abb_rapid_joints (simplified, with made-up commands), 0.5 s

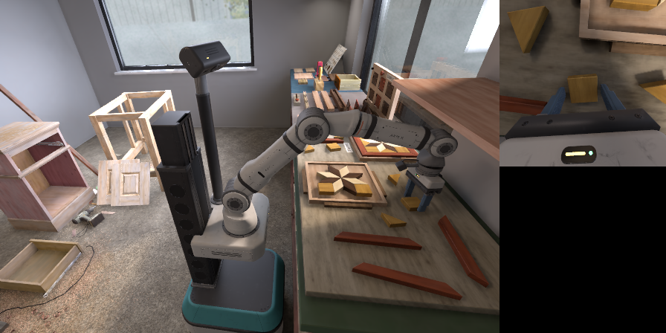R joints 2 36 67 0 77 -11, 693 -20 50, -1 -1 -100, -17 99 -1, 68. Torso joints 248. Base. Camera 247 -730 630, -15 83 -54, 99 14 -5
MoveAbsJ [1.7,35.9,67.2,-0.4,77.3,-11.5], v10, fine, tool0;
g_MoveTo 68.1;
Set_torso [248.3];
Set_base [0.0,0.0,0.0];

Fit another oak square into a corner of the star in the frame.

MoveAbsJ [1.7,35.8,66.8,-0.4,77.8,-11.5], v10, fine, tool0;
g_MoveTo 43.9;
